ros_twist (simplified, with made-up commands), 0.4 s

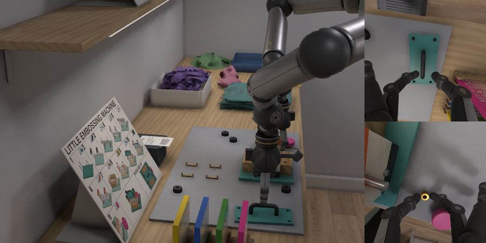R 357 -148 27, 0 0 -100, 48 -88 0, 17, tips 0 -18 145, 23 103 129, 0 16 147, -23 102 129. L 381 304 82, 0 1 -100, -7 100 1, 25, tips 0 22 145, 23 -102 129, 0 -20 147, -23 -102 129. Base. Camera 337 1568 765, 19 -92 -35, -98 -21 -1

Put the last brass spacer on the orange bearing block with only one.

right_twist: {linear: {x: 0.000, y: 0.000, z: 0.000}, angular: {x: 0.00, y: 0.00, z: 0.00}}
right_gripper: {position: 0.000}
right_thumb: {thumb_x: 0.000, thumb_y: 0.002, thumb_z: 0.000}
right_index: {index_x: 0.000, index_y: 0.000, index_z: 0.003}
right_middle: {middle_x: 0.000, middle_y: -0.005, middle_z: -0.002}
right_ring: {ring_x: 0.000, ring_y: 0.000, ring_z: 0.000}
left_twist: {linear: {x: 0.000, y: 0.000, z: 0.000}, angular: {x: 0.00, y: 0.00, z: 0.00}}
left_gripper: {position: 0.025}
left_thumb: {thumb_x: 0.000, thumb_y: 0.000, thumb_z: 0.000}
left_index: {index_x: 0.000, index_y: 0.000, index_z: 0.000}
left_middle: {middle_x: 0.000, middle_y: 0.000, middle_z: 0.000}
left_ring: {ring_x: 0.000, ring_y: 0.000, ring_z: 0.000}
cmd_vel: {linear: {x: 0.000, y: 0.000}, angular: {z: 0.000}}
